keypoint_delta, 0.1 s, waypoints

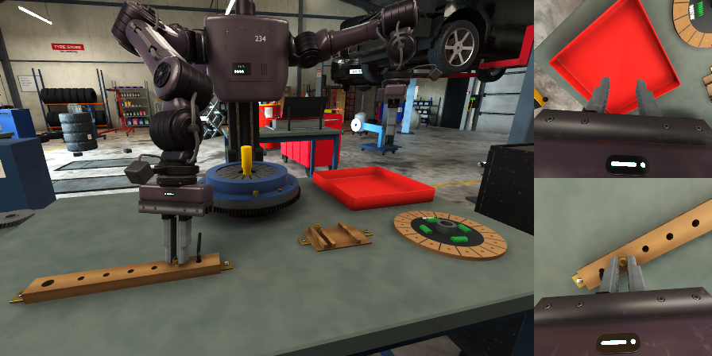R -155 250 378, -4 97 -22, -99 0 17, 12. L 351 90 740, 0 100 0, -45 0 -89, 37. Base. Camera 1135, 0 29 96, 100 1 0

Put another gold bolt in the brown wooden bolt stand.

R500504500512499498489500502 L501500500498500500497500500 B500499500
